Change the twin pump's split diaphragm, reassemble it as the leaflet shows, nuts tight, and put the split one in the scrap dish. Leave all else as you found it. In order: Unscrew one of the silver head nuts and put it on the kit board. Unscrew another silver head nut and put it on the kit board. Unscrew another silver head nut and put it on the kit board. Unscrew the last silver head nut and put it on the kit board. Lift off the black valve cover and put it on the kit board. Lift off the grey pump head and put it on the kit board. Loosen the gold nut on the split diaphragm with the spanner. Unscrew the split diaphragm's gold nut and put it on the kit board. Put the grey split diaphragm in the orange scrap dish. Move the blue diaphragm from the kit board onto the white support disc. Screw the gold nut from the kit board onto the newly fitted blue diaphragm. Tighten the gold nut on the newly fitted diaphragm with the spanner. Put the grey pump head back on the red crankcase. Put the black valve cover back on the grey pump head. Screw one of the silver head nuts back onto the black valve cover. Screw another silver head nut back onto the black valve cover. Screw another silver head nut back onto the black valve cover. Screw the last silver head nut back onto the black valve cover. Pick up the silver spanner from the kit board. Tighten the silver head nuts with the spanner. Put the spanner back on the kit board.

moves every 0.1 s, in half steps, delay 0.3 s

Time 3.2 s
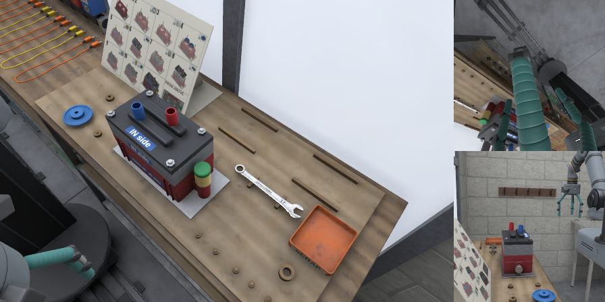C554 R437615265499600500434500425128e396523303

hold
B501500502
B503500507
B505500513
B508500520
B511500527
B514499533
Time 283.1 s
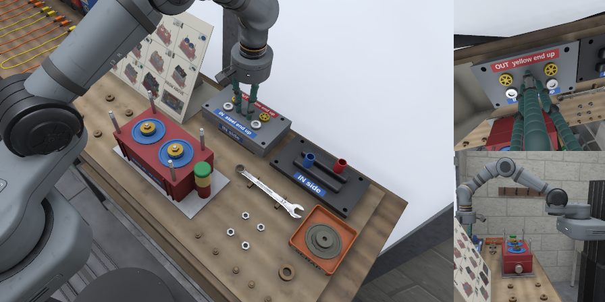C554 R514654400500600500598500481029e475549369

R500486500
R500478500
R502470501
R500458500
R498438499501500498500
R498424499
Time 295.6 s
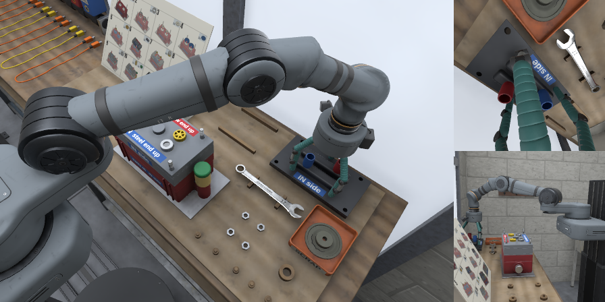C554 R560663354500600500434500425119e507568340

R500500500500500500460
R500500500500500500460
R500500500500500500460
R499500502500500500490
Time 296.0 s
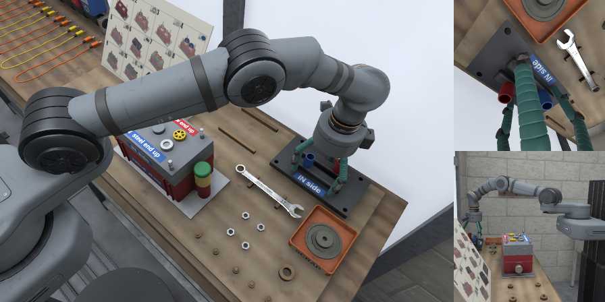C554 R560663354500600500434500425107e507568340

R499500502500500500490
R499500502500500500490
hold
hold
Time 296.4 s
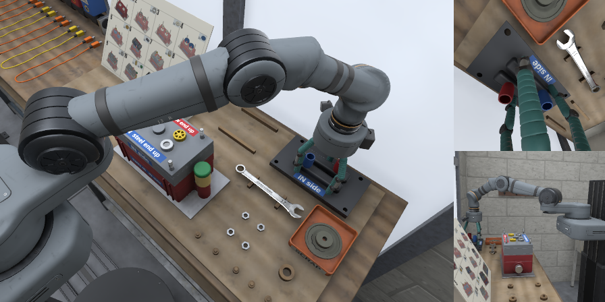C554 R560663354500600500434500425095e507568340

hold
R500486500
R500470500
R497444500
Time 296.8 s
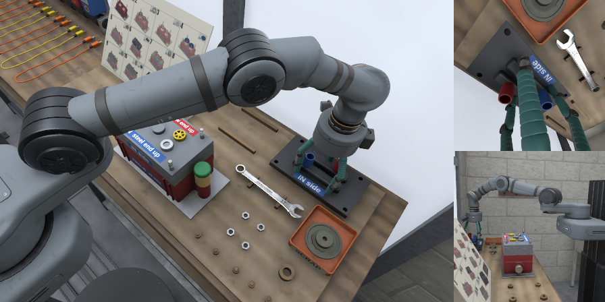C554 R560663354500600500433500425095e507568340

R490424499
R476414503
R458416505
R443422511
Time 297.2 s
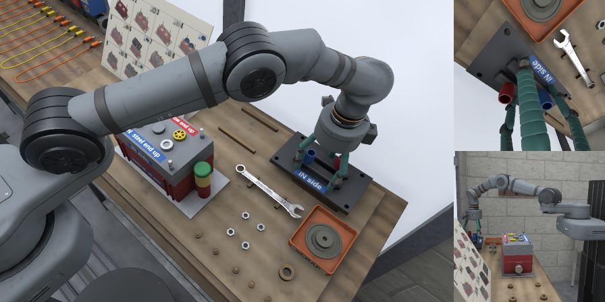C554 R560657354500600500434500425095e506564340

R433428513
R424436513
R420442512
R416448514
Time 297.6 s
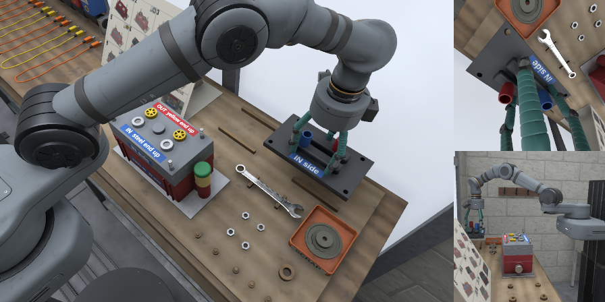C554 R552640355501600500434500425095e496549341

R414454512
R413458514
R410462514
R410466514
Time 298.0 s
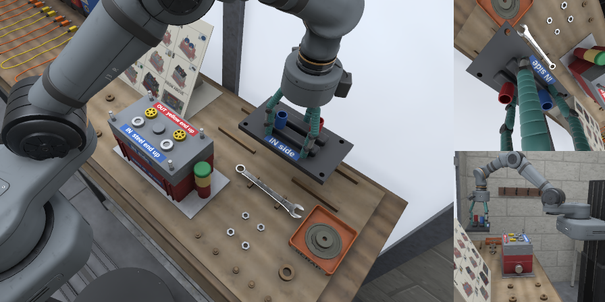C554 R535628358501600500434501425095e480535343

R409470516
R409472516
R407476514
R406480516
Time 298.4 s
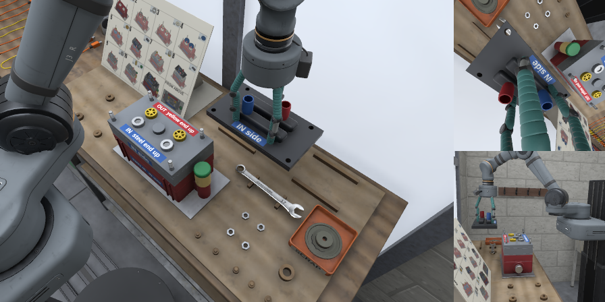C554 R516620361501600500434501425095e462525344

R405482514
R406488516
R406494516
R413504514
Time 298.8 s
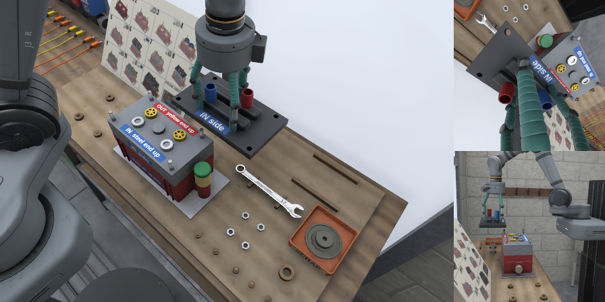C554 R496615365501600500433500425095e445519343

R424512513
R450520509
R475520504
R492512501
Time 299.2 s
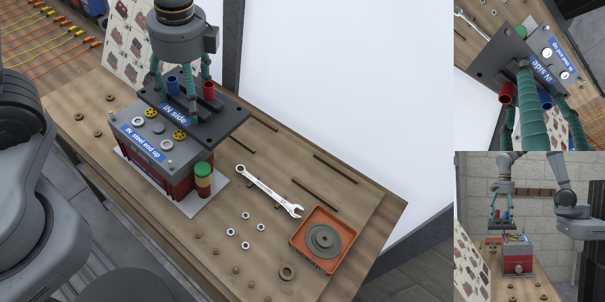C554 R475615368501600500433500425095e429515342

hold
hold
hold
hold
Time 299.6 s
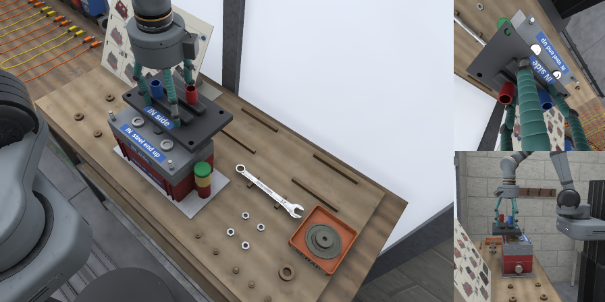C554 R468619370500600499434500425095e425515343

hold
hold
R487498491
R474498485
R466498478
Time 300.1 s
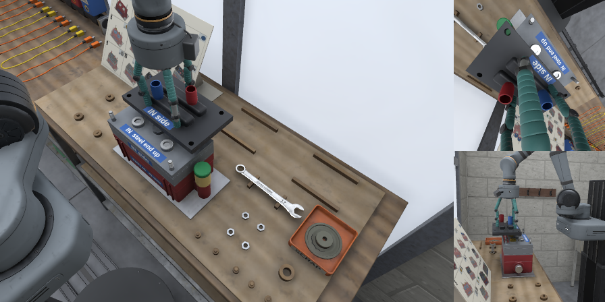C554 R468619370500600500434500425095e425515343

R465498477
R466498478500498500500
R471500482
R479504487
